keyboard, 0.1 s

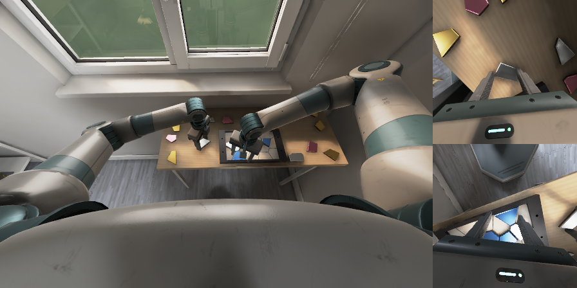R 123 664 284, 1 100 0, -89 0 46, 74. L -76 679 366, 0 100 -1, 41 0 91, 64. Base. Camera 699, 0 88 47, 100 0 0

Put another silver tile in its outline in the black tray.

R> d3 r5 L> d3 r12 s1 e1 x10
